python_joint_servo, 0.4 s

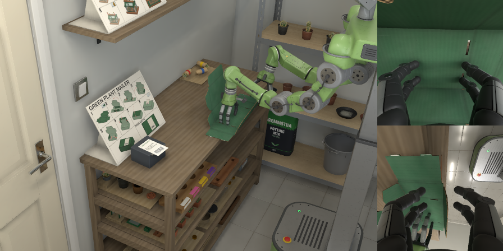R joints 10 -28 75 59 159 123 -47, 490 -177 54, 18 34 -93, -98 3 -17, 56, tips 18 -36 147, 18 36 147, -18 36 147, -18 -36 146. L joints -17 22 27 55 133 130 60, 575 44 17, 0 -1 -100, 0 100 -1, 84, tips 19 50 146, 18 -50 146, -18 -50 146, -18 50 146. Torso joints 743. Base. Camera -120 1999 1306, 36 -76 -55, -90 -44 2
right.servo_j([0.171, -0.487, 1.314, 1.036, 2.774, 2.144, -0.827])
right.gripper.move(0.056)
right.move_thumb(0.018, -0.036, 0.147)
right.move_index(0.018, 0.036, 0.147)
right.move_middle(-0.018, 0.036, 0.147)
right.move_ring(-0.018, -0.036, 0.146)
left.servo_j([-0.297, 0.380, 0.473, 0.960, 2.328, 2.272, 1.044])
left.gripper.move(0.084)
left.move_thumb(0.019, 0.050, 0.146)
left.move_index(0.018, -0.050, 0.146)
left.move_middle(-0.018, -0.050, 0.146)
left.move_ring(-0.018, 0.050, 0.146)
torso.move(0.743)
base.move(0.000, 0.000, 0.000)

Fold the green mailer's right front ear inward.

right.servo_j([0.202, -0.446, 1.328, 0.951, 2.781, 2.137, -0.856])
right.gripper.move(0.067)
right.move_thumb(0.018, -0.043, 0.147)
right.move_index(0.018, 0.043, 0.147)
right.move_middle(-0.018, 0.043, 0.147)
right.move_ring(-0.018, -0.043, 0.146)
left.servo_j([-0.301, 0.385, 0.425, 0.973, 2.342, 2.237, 1.065])
left.gripper.move(0.090)
left.move_thumb(0.018, 0.050, 0.147)
left.move_index(0.018, -0.056, 0.147)
left.move_middle(-0.018, -0.050, 0.147)
left.move_ring(-0.018, 0.050, 0.147)
